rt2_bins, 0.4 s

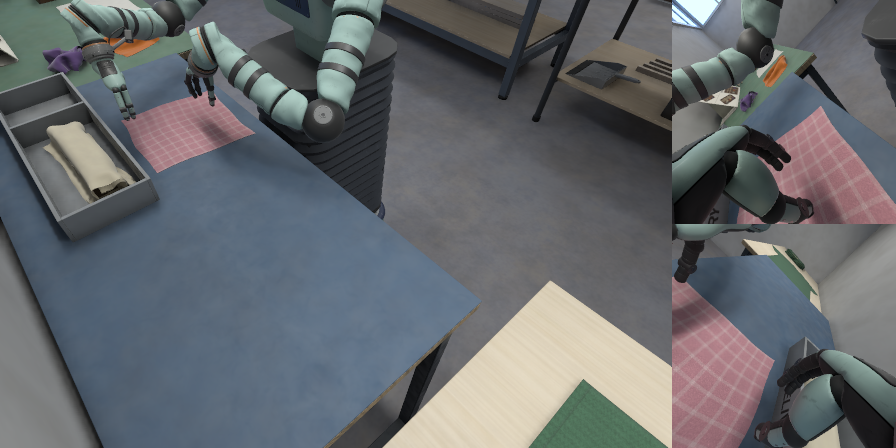R 549 -38 93, 1 2 -100, 21 98 3, 44, tips 13 11 105, 18 67 105, 4 68 105. L 376 11 79, 1 -2 -100, -13 99 -2, 44, tips 13 -11 105, 18 -67 105, 3 -68 105. Base. Camera 737 949 679, -43 -50 -75, -76 65 0

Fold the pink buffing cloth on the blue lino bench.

0 120 136 95 128 127 150 115 128 128 128 128 128 128 128 128 128 95 116 107 127 127 89 115 128 128 128 128 128 128 128 128 128 128 128 128
